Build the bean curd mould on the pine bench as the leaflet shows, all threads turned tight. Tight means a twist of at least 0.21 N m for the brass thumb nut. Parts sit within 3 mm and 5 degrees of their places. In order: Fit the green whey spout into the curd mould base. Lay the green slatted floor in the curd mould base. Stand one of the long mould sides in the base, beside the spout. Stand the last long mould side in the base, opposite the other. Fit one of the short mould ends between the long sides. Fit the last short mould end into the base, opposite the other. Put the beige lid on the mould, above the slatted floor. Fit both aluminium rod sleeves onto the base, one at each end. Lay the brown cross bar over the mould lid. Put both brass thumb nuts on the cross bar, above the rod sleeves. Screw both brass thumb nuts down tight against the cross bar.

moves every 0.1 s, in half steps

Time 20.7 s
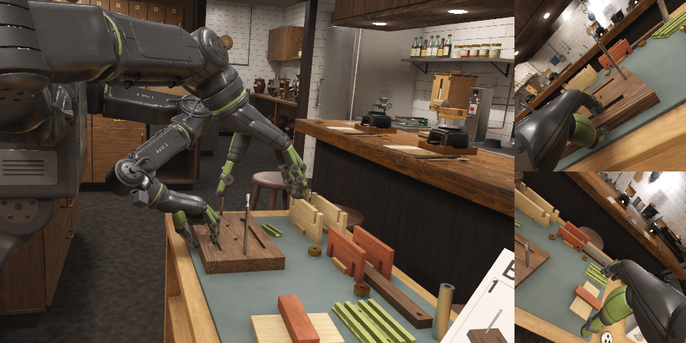C513 R503545418500600501596500528096t515488623i521606624m504606625r487607622l472604602e441499344 L474596484534594511411535472024t514466623i523428626m506427626r490459558l479460553e459531537

L472500484t504476490i498523493m500522492l500499498e497526491
L481500489e496524497
Lr499499499l500499499e496518499
hold
hold
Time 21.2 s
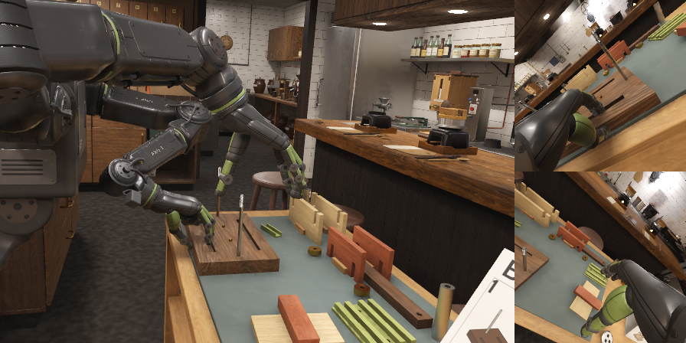C513 R502545418500600501596500528096t515488623i521606624m504606625r487607622l472604602e441498344 L472596482534594510411535473024t514466623i523428626m507427626r490458556l478459551e458535537

Lr500498499l500499500
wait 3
R495498505506502503500
R493500509513506506500
R491500517523510509500e497512495
R488500525532512515500e495518493
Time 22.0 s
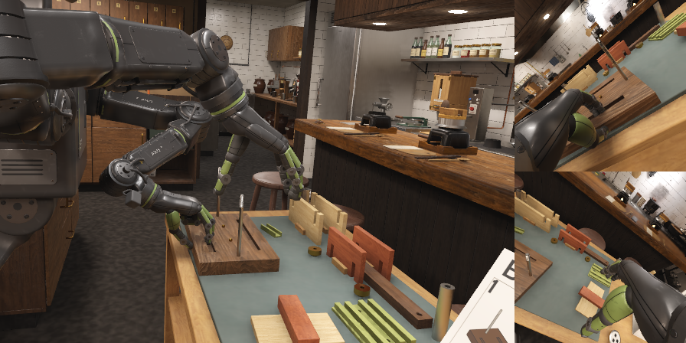C513 R502546420496599510597501524096t515488623i521606624m504606625r487607622l472604602e441501343 L472596482534594510410535473024t514466623i523428626m507427626r490457556l478458551e458535537

R487496532541516520500e495526491
R488492539551520526500e499538492
R489486545558524531500e499540492
R490476551567526536500e499550492
R494464556576528544500e501554494
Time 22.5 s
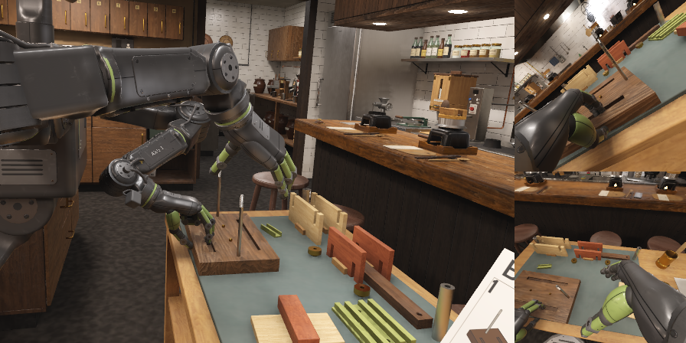C513 R499542433479579558598519510096t515488623i521606624m504606625r487607622l472604602e440510341 L472596482534594510410535473024t514466623i523428626m507427626r490457556l478458551e458535537

R500450557583530551500e507562495
R508438554588532560500e510568501 Lt505476490m498522491
R519426549593530568500e517572507
R531420539596528577500e522574513
R542416530599524585500e527578520
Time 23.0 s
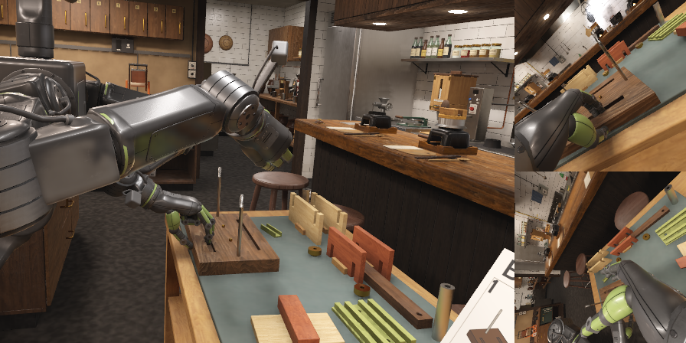C513 R503522448479494598576562520096t515488623i521606624m504606625r487607622l472604602e443528341 L472596482534594510410535473024t514467623i523428626m505428626r490457556l478458551e458535537

R556424520599518594500e536572530
R571434515600512602500e543568537
R581454516597506609500e550568546
R586476523594498617500e555562555
R585500537589490622500e559552563
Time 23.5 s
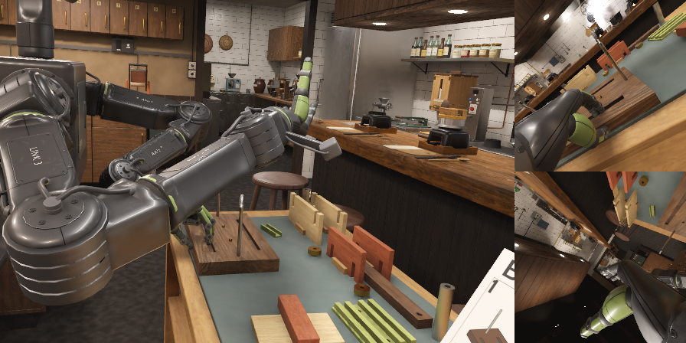C513 R525505452536424554509560579096t515488623i521606624m504606625r487607622l472604602e455546352 L472596482534594510410535473024t514467623i523428626m505428626r490457556l478458551e458535537

R580524558582484625500
R567544583574478626500
R549554604566474627500
R527556617558472628500
R504548622550472625500
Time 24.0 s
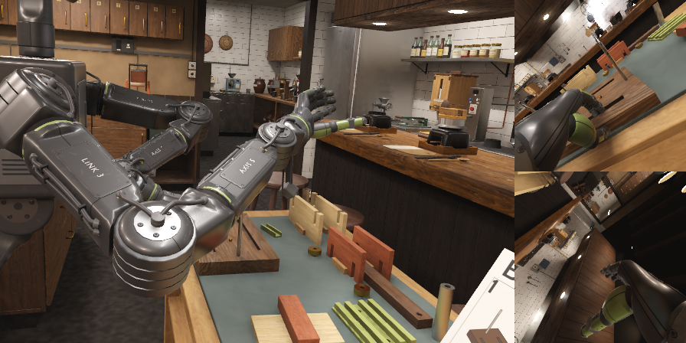C513 R544518475593483533464476590096t515488623i521606624m504606625r487607622l472604602e473552373 L472596482534594510410535473024t514467623i523428626m505428626r490457556l478458551e458535537

R484536621543472620500
R467528616537476617500e554456571
R453526610528482613500e549446566
R449528602514490607500e544442569
R448536591501500599500e538438570
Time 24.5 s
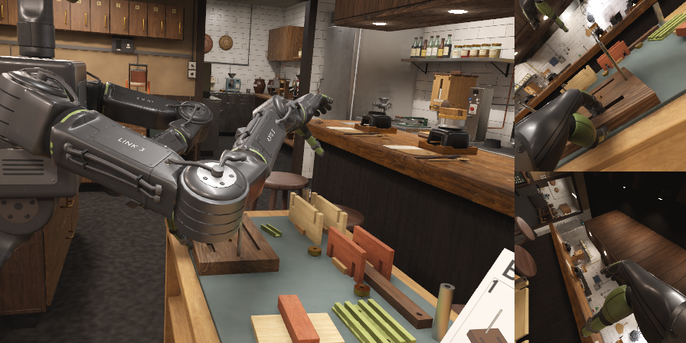C513 R535531507559560554505430572096t515488623i521606624m504606625r487607622l472604602e487541392 L472596482534594510410535473024t514467623i523428626m505428626r490457556l478458551e458535537

R450546577489512589500e532438573
R459548557479522574500e525438577
R468544538473528559500e516444567
R474536522473532547500e511446564
R476530511472532536500e506446555 Lt505476491m501522490
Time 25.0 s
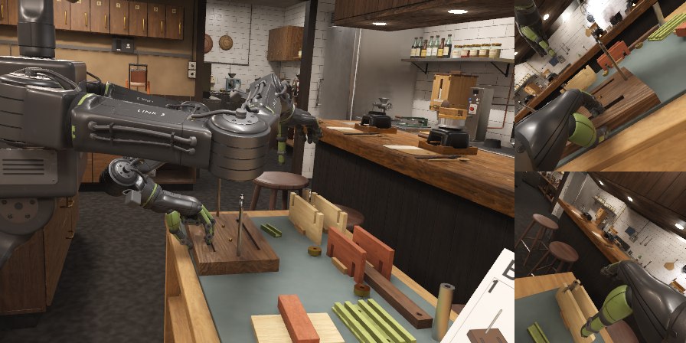C513 R524545520516593532557464574096t515488623i521606624m504606625r487607622l472604602e493526411 L472596482534594510410535473024t514467623i523428626m505428626r490457556l478458551e458535537

R480524501474532526500e503452551
R484516496475532521500e499458546 Le500500498
R487510494480530515500e496460540
R487508490482526511500e495466534
R491500491485524508500
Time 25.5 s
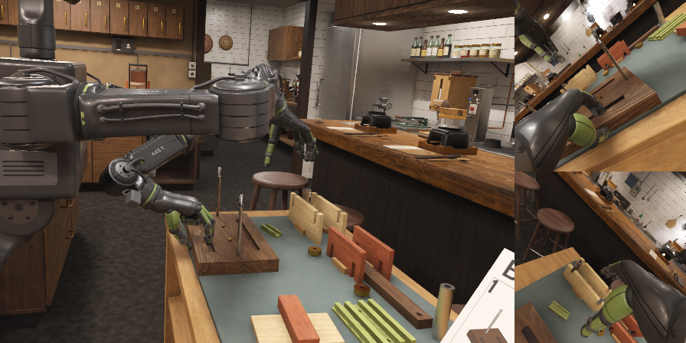C513 R520551519503600509580492559096t515488623i521606624m504606625r487607622l472604602e492514422 L472596482534594510410535473024t515468623i524429626m507428625r490457556l478458551e458535537

R493498491487520506500
R493500493489514504500
R495498493494508501500e498490514
R497496495498504500500
R496496497
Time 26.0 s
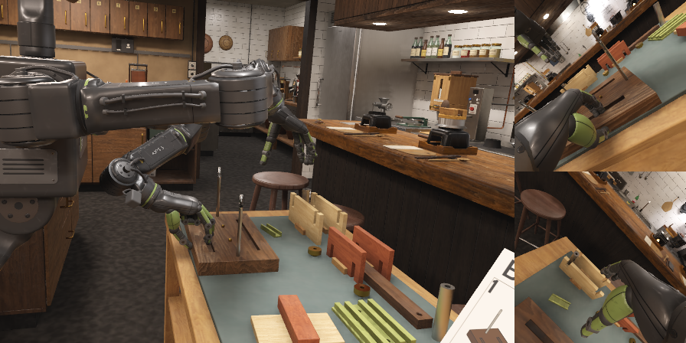C513 R519551517500600501587499549096t515488623i521606624m504606625r487607622l472604602e491510426 L472596482534594510410535473024t515468623i524429626m507428625r490457556l478458551e458535537

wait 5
R496494497
hold
hold
hold
hold
Ri501500500r500492501l500499501
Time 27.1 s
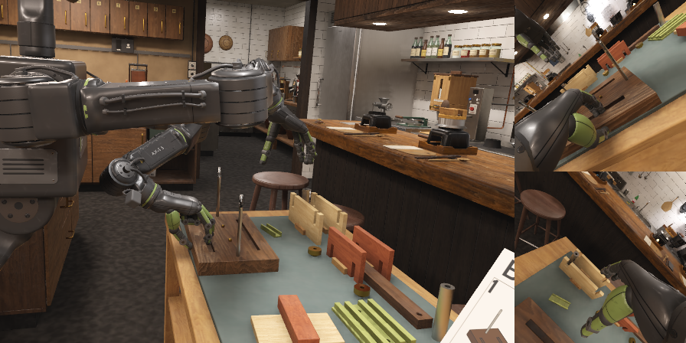C513 R519551517500600501587499549096t515488623i521606624m504606625r487607622l472604602e491510426 L472596482534594510410535473024t515468623i524429626m507428625r490457556l478458551e458535537

Ri502500500m501500500r500462496l502480507
Ri502500500m502500500r502437471l505448498
Rm502500500r502446450l507437471
Rr502473451l505458452
Rr501495472
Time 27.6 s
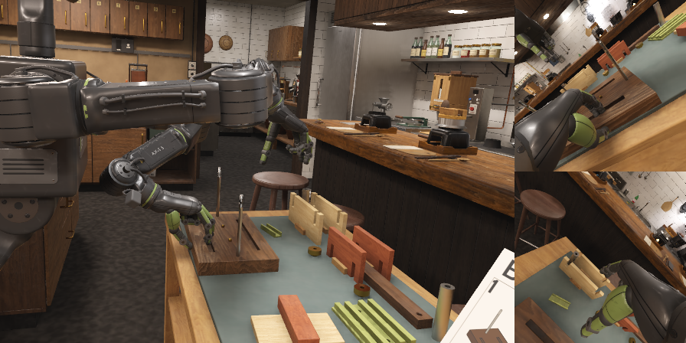C513 R519551517500600501587499549096t515488623i523606624m506606625r489540576l479538579e491510426 L472596482534594510410535473024t515468623i524429626m507428625r490457556l478458551e458535537

Rl500500482
Rl500501496
R496506499t500511501i501485501m500488500r500500499l501501498
R496520499t500512501
R496546497t500513501i500487500m500488500
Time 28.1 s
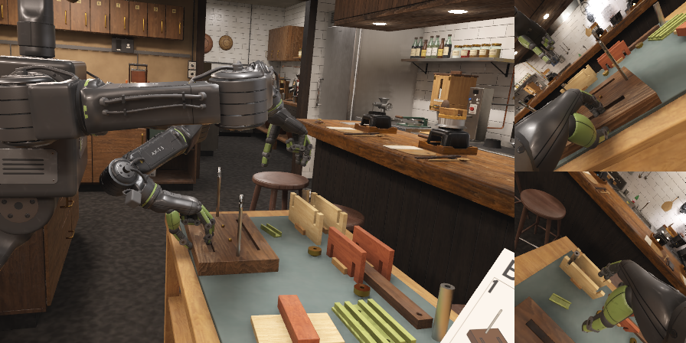C513 R519553517500600501587499549084t515496624i524593626m506597625r490540567l479539560e492512426 L472596482534594510410535473024t515468623i524429626m507428625r490457556l478458551e458535537

R496574497t500512500i500489500m500488500
R498594498t500513500i500488500m500488500e502544498
R498602500t500512500i500488500m500488500
R496600499t500511500i500489500m500488500
R496590499t500510500i500495500m500489500
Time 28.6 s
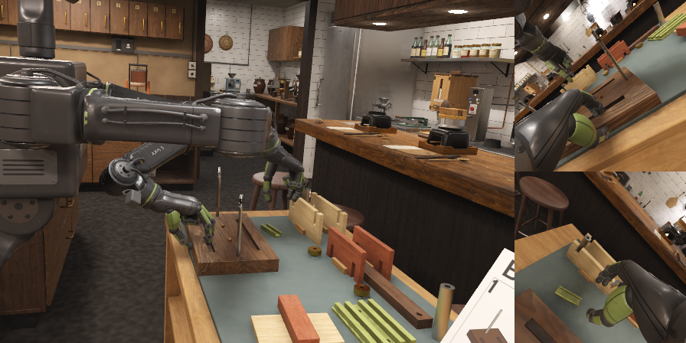C513 R519577517500600501587500549049t515514624i524576625m506580625r490540566l479539560e492524426 L472596482534594510410535473024t515468623i524429626m507428625r490457556l478458551e458535537

R496568497t500503500i500496500m500495500
R496544497t500502500m500497500
R498524498i500498500
Rt500510498i499494499m500494498r500501498l500500498
Rt500504499i500498499m500498499r500500499l500500499
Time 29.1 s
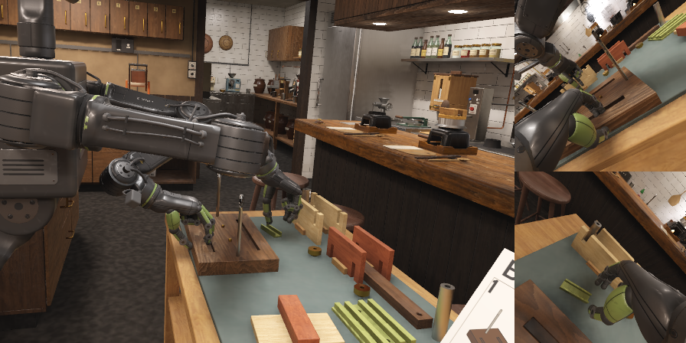C513 R519589517500600501587499549036t515520624i524571625m506572625r490540566l479539560e491531426 L472596482534594510410535473024t515468623i524429626m507428625r490457556l478458551e458535537

Rt500501500i500501500m500501500
Rr500500501l500500501
hold
Lt505476491m498522490
R496500501
R493506505
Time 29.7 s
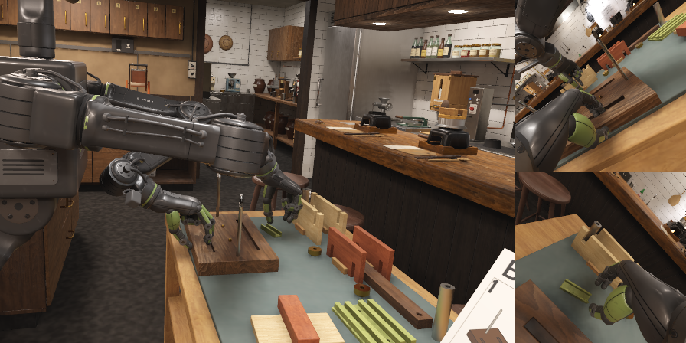C513 R519589517500600501587499549035t515522624i524572625m506573625r490540566l479539560e491531427 L472596482534594510410535473024t515468623i523429626m506428625r490457556l478458551e458535537

R493516507500498498500
R493526507e497510510
R493528503500498498500
R496526501
R496522499
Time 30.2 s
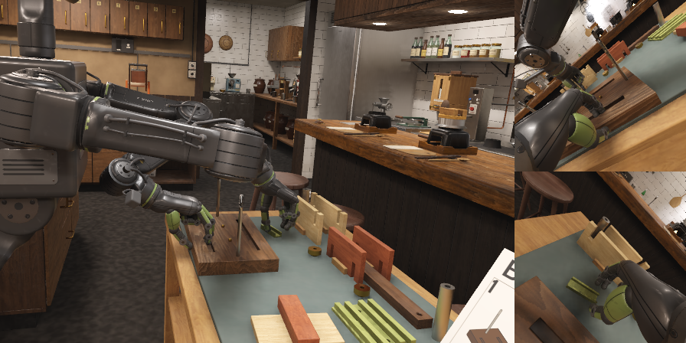C513 R518595519501600501586498550035t515522624i524572625m506573625r490540566l479539560e491534428 L472596482534594509410535473024t515468623i523429626m506428625r490457556l478458551e458535537

R496514497
R498504498
hold
hold
hold
Rt500505500i500495500m500496500
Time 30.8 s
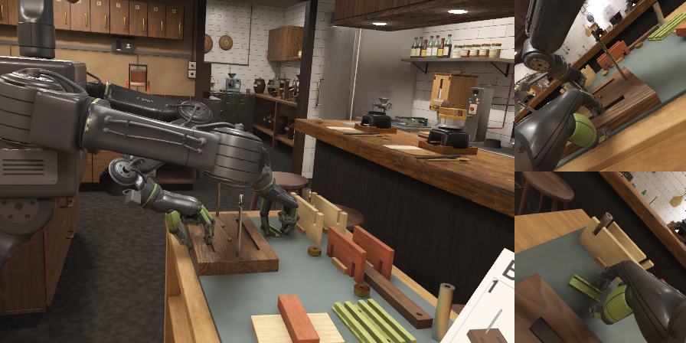C513 R518598518501600501586498550035t515522624i524572625m506573625r490540566l479539560e490535428 L472596482534594509410535473024t515468623i523429626m506428625r490457556l478458551e458535537

hold
Rt500505500i500495500m500496500
Rt500504500i500495500m500496500
Rt500503500i500495500m500496500
Rt500503500i500495500m500496500
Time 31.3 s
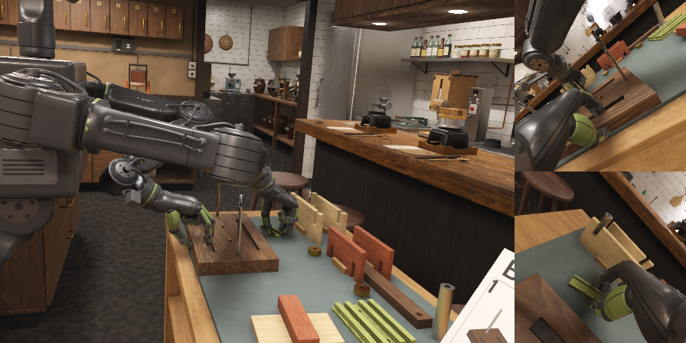C513 R518598518501600501586498550021t515528624i524564625m506566625r490540566l479539560e490535428 L472596482534594509410535473024t515468623i523429626m506428625r490457556l478458551e458535537

Rt500504500i500495500m500496500
Rt500499500i500500499m500496500
Ri500501500m500495500
Rt500505499i499496499m500499499
Rt501512497i499493499m500498499r500500498l500500498
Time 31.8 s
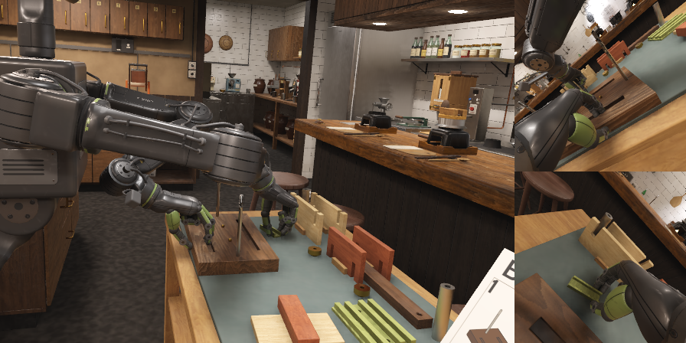C513 R518597518501600501586498550019t515528624i524562625m506563625r490540566l479539560e490535428 L472596482534594509410535473024t515468623i523429626m506428625r490457556l478458551e458535537

Rt501517496i499491498m500496498r500500497l501500497
R498490500m500495498
R498474500m500494498r500500497l501501497
R499460496500490500500i498491497m500494497r500500497
R501454490500474500500t502514496l500500498
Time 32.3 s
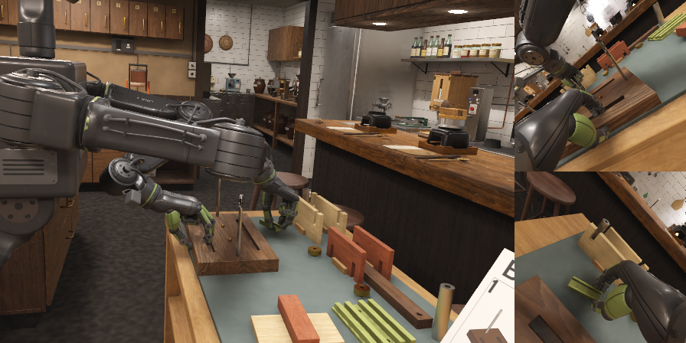C513 R518592518501600501584498555017t515530624i524562626m506563625r490540561l479540555e491533427 L472596482534594509410535473024t515468624i523429626m506428625r490457556l478458551e458535537

R504458486500458500500r500500497l500500498
R507466483500448500500e506476456
R507472481500442500500r500501497l500501498e506478462
R507476481500440500500
R505480482500440500500r500501498l500501498
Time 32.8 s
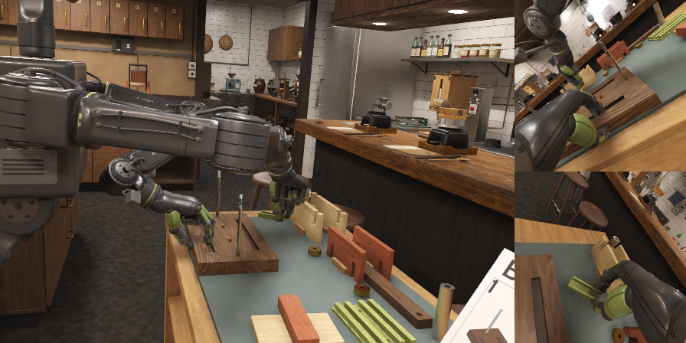C513 R520585514501600501547498588017t515530624i523562626m506563625r490541558l478541553e493527417 L472596482534594510410535473024t515468624i523429626m506429625r490457556l478458551e458535537

R507478481500440500500
R507484479500440500500
R507494477500440500500r499501499
R507506479500438500500
R504518484500438500500
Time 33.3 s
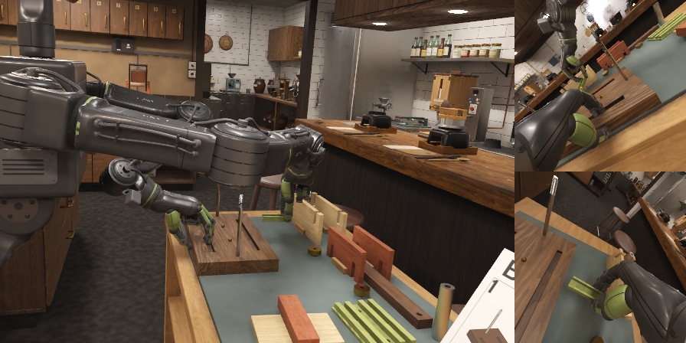C513 R524583508501600502494498600017t515530624i523562626m506563625r490542556l478542551e492532416 L472596482534594510410535473024t515468624i523429626m506429625r490457556l478458551e458535537

R501534490500450498500m499495498r500502499l500500499
R499550492500468498500
R499550494500484500500
R499540496
R498524498
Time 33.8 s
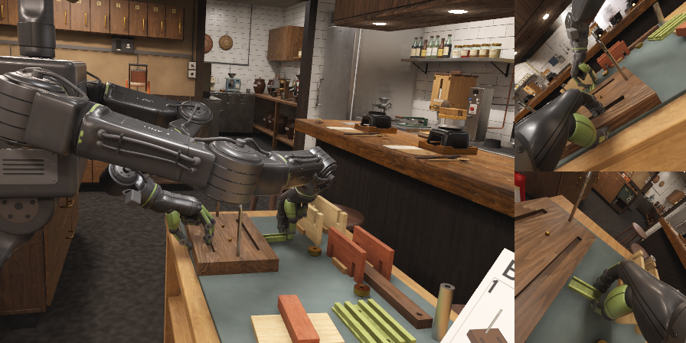C513 R524595507500600502474498596017t515530624i523562626m506563625r490543556l478542551e490540422 L472596482534594510410535473024t515468624i523429626m506429625r490457556l478458551e458535537

hold
hold
hold
R496498499498502502500
R496500499497506504500
R494500501499506506500
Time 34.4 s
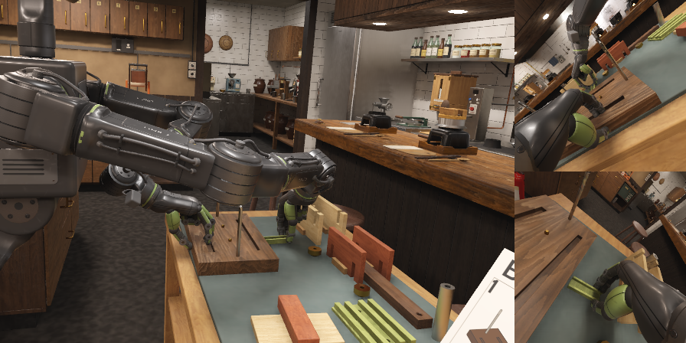C513 R524596507499600501476499597017t515530624i523562626m506563625r490543556l478542551e490541423 L472596482534594510410535473024t515468624i523429626m506429625r490457556l478458551e458535537

R494500499499504506500
R490498499
R488498496e503494496
R486498496
R488496496500502500500
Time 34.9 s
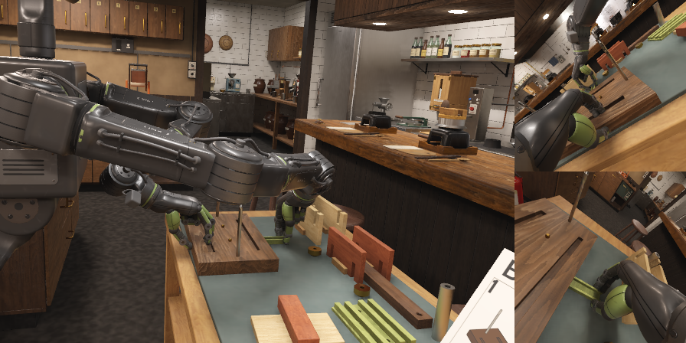C513 R522597507496600500477499597017t515530624i523562626m506563625r490543556l478542551e490540421 L472596482534594510410535473024t515468624i523429626m506429625r490457556l478458551e458535537

hold
hold
R496496499
hold
hold
R490498497
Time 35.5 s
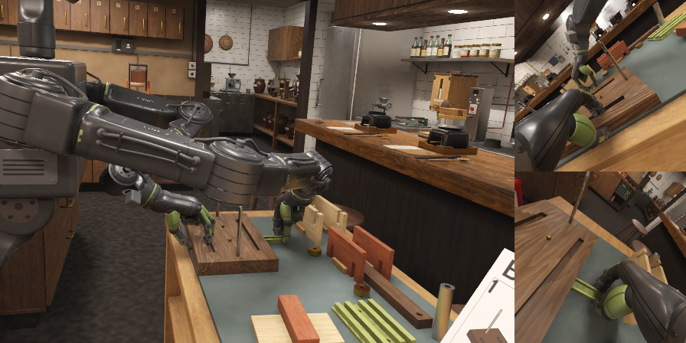C513 R521596506496600500478499598017t515530624i523562626m506563625r490543556l478542551e490540421 L472596482534594510410535473024t515468624i523429626m506429625r490457556l478458551e458535537

R482498495 Lt504476491i499521493
R475498494
R469496493
R471496492
R475498492
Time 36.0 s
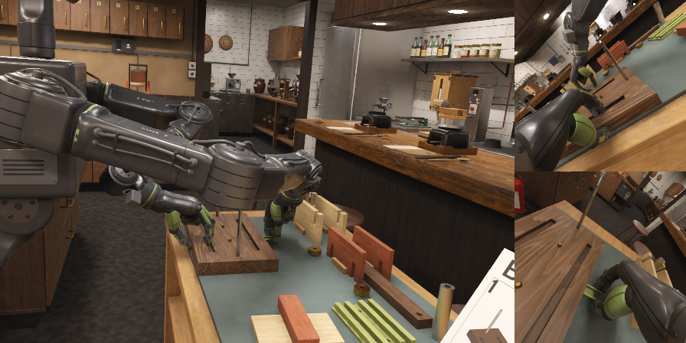C513 R515596505496600500478499598017t515530624i523562626m506563625r490543556l478542551e490540415 L472596482534594510410535473024t515468624i525430626m506429625r490457556l478458551e458535537

R481498493
R486498496
hold
hold
L498498500500500500500
hold
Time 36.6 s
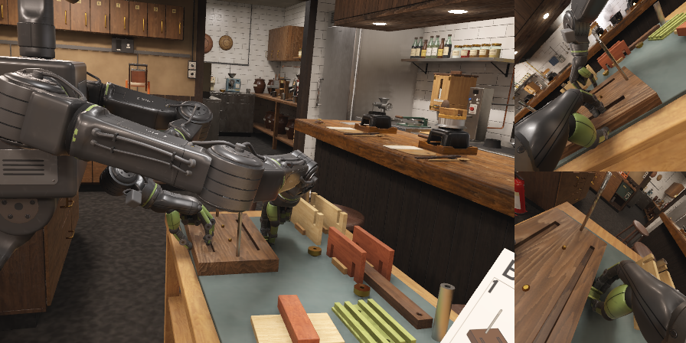C513 R513597504496600500478499598017t515530624i523562626m506563625r490543556l478542551e490540413 L472596482533594510410535473024t515469624i525430625m506429625r490457556l478458551e458535537

hold
hold
L498498500500500500500
hold
Lt504473490i496519494
Rm500496499
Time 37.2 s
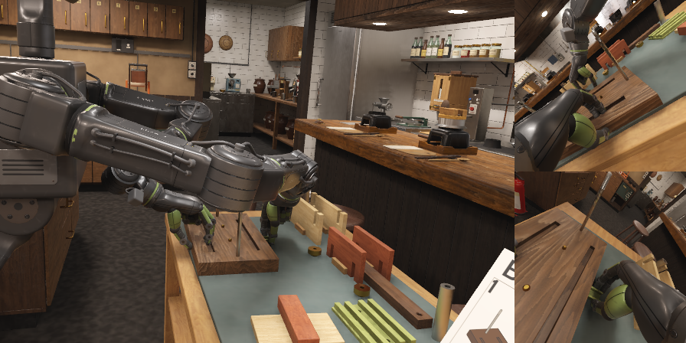C513 R513596504496600501478499598017t514530624i523562626m506563625r490543556l478542551e490540413 L472595482532594509410533472024t515470624i525431625m506430625r490457556l478458551e458535538

L498498500500500500500
hold
hold
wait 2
Rt502508498i500495498m500497499 L494500499t503484495i499510497m499511495
Rt500501500i500499500m500499500 L490502497501502496500t500499500i500501500m500501500
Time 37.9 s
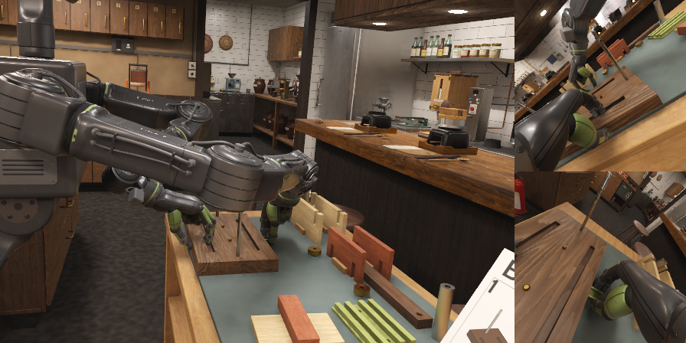C513 R513597504496600501478499598018t515530624i524562626m506563625r490543556l478542551e490541413 L472595482532594509410533472025t515470624i524430625m506430625r490457556l478458551e458534538

Rt500498500i500502500m500502500 L489502494503502494500t500502500i500498500m500498500
Rt500496500i499504500m500504500 Lt500505500i500497500m500497500
Rt500491500i500511500m500510500r500499502l500499501
Rt501480500i500521500m500520500r500498504l500499503
Rt501471500i500530500m500528501r500496505l501498506
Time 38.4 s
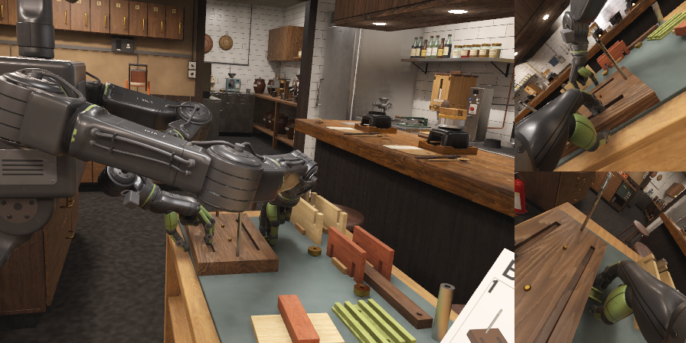C513 R513597504496600500478499598048t515515625i523579626m506579626r490542558l478540553e490541413 L471596482534594510410535473035t515474624i524425626m506425625r490457556l478458551e458535536

Rt501473500i500526500m500528500r500498506
Rt500482499r500500504l501500502
Ri500507499r500501503l500500502 Li499502499
Rr500500502 Li499503499m501502499
Rr500500502
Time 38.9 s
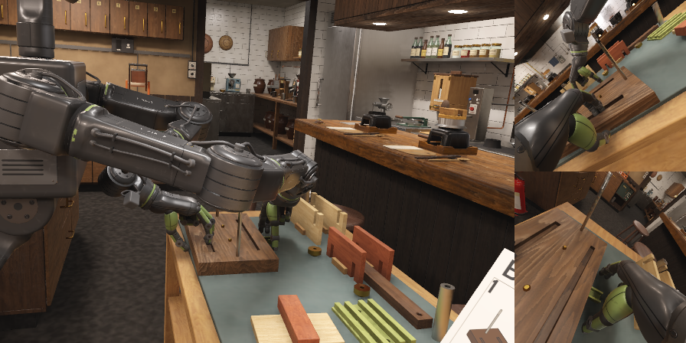C513 R513597504496600500478499598094t515492624i523601626m506602625r490540564l478539557e490541413 L471596482534594510410535473035t515474624i524425625m506425625r490457556l478458551e458535536

R498490500r500500502l501500502 L496492499
R498472500 L496476499
R504454484500506498500 L508458511500500502500i500504499
R517440456500516498500m501500500 L533446537497500506500t500503500i500502500m500502500r500501501l500500501e491440563
R533444426498530500500 L558440561497500510500m499502501r500502504l501502503
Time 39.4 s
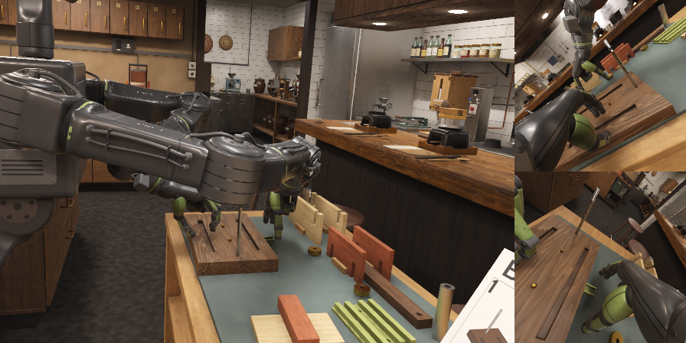C513 R516587498497600501486499599095t515492624i523601625m506602625r490541566l479539559e491536408 L476587487531595509409532473033t515476624i524429625m507427624r490457556l478458551e458529542

R545462404498542500500 L568440571496500512500t500503500l501503504
R551478390500552500500e481474398 L572440575496500512500i500499501r500502506l500501503e451430602
R552482384500556500500 L572440575496500514500r500500504l500501502e444436591
R552482384498558500500 L572440575496500514500t501501500m500499500r500500504l500500502e442446578
R551484386498560498500 L570442575496500514500r500500502e446458563
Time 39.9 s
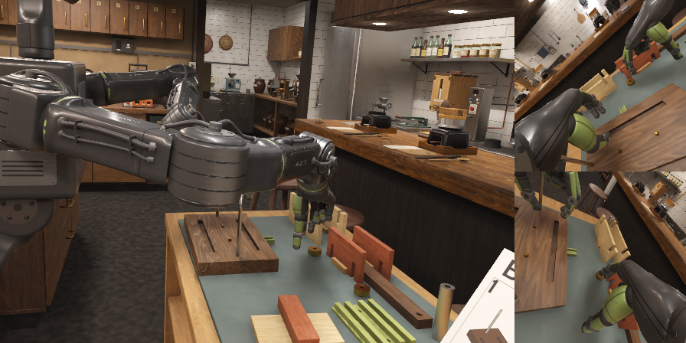C513 R531581468498600502535499594095t515492624i523601625m507602625r490541566l479539559e485529382 L495572507518598506406519472036t515478624i524427626m506428625r490459563l478460556e445511567

R551484386498562498500 L571442577496500514500r500500502l500500502e455466546
R551482386498562498500 L573442578496500514500r500500502e462472535
R551484386498562500500 L573444578496500514500l500500502e472478522
R551484388498560500500 L571444577496500514500r500501501e484482510
R553482389498558500500 L568446573496500512500e494484501
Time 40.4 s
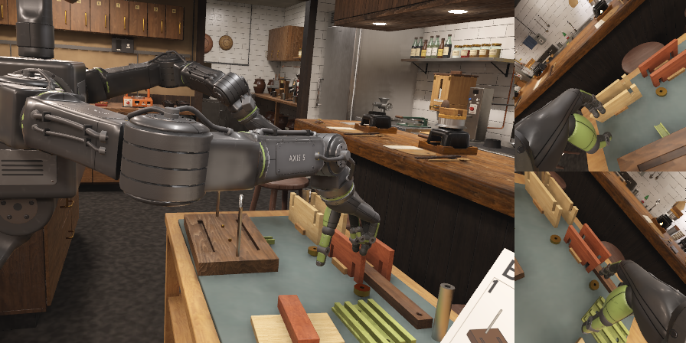C513 R546577437499600502580499560095t515492624i523601625m507602625r490541566l479539559e476525365 L514557527505600502404505471036t515479624i524427626m506427625r490460566l478460558e436504576

R553486389498554498500 L561452566497500510500l501500501
R545508402498546498500 L547470551499500506500
R530542432498534498500 L524498528500500502500
R518560460498522500500 L506514511
R506548485
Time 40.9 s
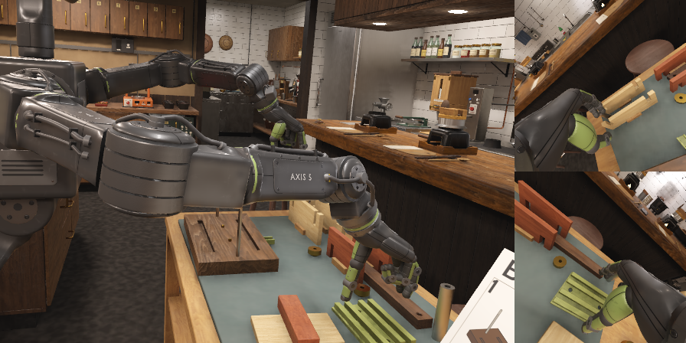C513 R555586418500600502595499531095t515492624i523601625m507602625r490541566l479539559e472526361 L523554536500600500404500471036t515479624i524427626m506427625r490460566l479461559e437503575

R498528500 L495502503
hold
hold
R498496502
hold
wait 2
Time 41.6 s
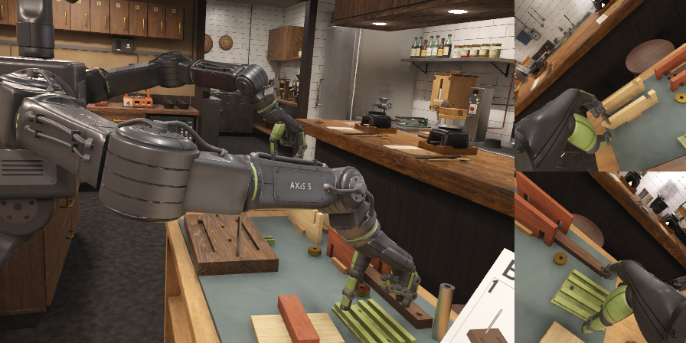C513 R555588418500600501595499531095t515492624i523601625m507602625r490541566l479539559e472528362 L523554536501600500404501471036t515479624i524427626m506427625r490460566l479461559e436504575

hold
hold
R497496504
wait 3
R498504502
R498512502500500498500
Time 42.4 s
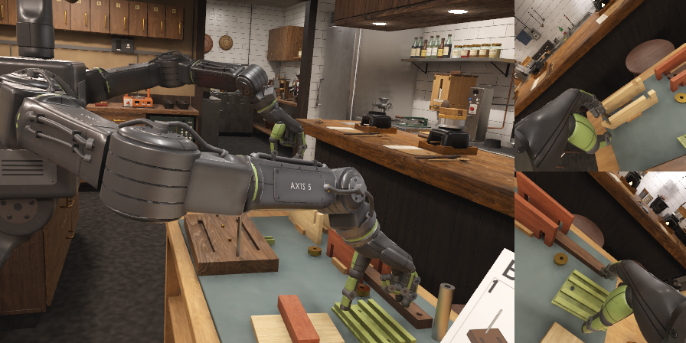C513 R556589418501600501595499531095t515492624i523601625m507602625r490541566l479539559e472528362 L523554536501600500404501471036t515479624i524427626m506427625r490460566l479461559e436504575

R498522502
R496526501
R496526501
R498522502500500498500
R498516502
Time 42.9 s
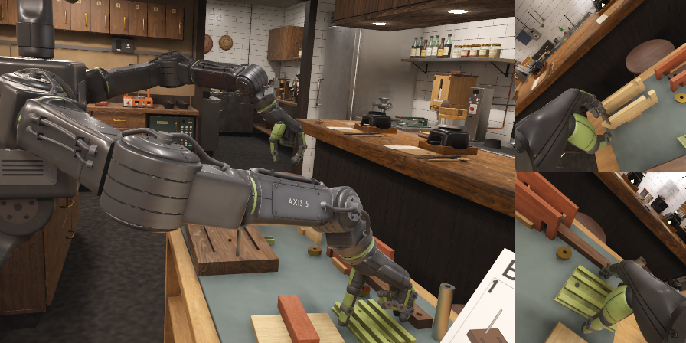C513 R555596418502600502595498531095t515492624i523601625m507602625r490541566l479539559e472531362 L523554536501600500404501471036t515479624i524427626m506427625r490460566l479461559e436504575

R498508502
hold
R498498502
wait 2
Rt500506500i500495500m500495500
hold
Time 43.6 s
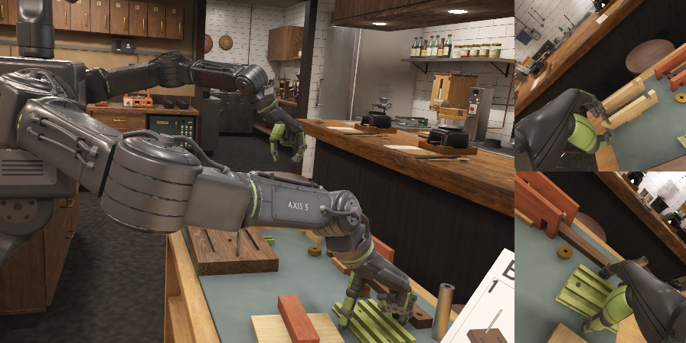C513 R556597418502600502595498531088t515495624i523598626m507599625r490541566l479539559e472531363 L523554536501600500404501471036t515479624i524427626m506427625r490460566l479461559e436504575

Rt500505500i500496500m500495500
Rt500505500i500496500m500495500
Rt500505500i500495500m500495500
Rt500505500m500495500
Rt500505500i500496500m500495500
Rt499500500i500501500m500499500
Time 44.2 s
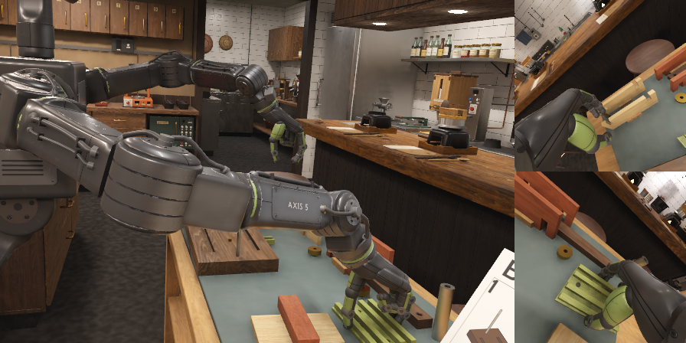C513 R556597418502600502595498531076t515501624i523593625m507592625r490541566l479539559e473531363 L523554536501600500404501471036t515479624i524427626m506427625r490460566l479461559e436504575

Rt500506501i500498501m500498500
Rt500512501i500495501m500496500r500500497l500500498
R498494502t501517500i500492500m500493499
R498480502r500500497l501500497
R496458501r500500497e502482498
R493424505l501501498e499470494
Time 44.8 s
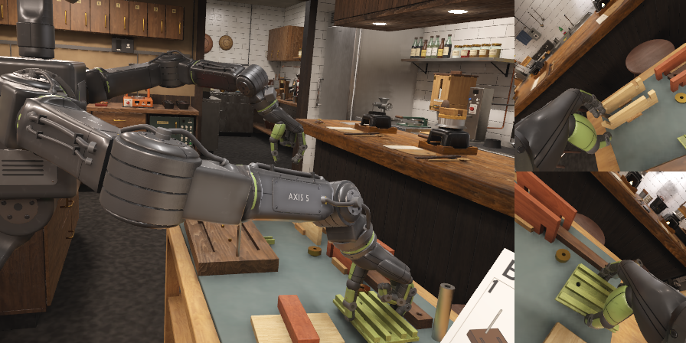C513 R555591418502600502595498531073t515503625i524592625m507592625r490540562l479540556e472529362 L523554536500600500404501471036t515479624i524427626m506427625r490460566l479461559e436504575

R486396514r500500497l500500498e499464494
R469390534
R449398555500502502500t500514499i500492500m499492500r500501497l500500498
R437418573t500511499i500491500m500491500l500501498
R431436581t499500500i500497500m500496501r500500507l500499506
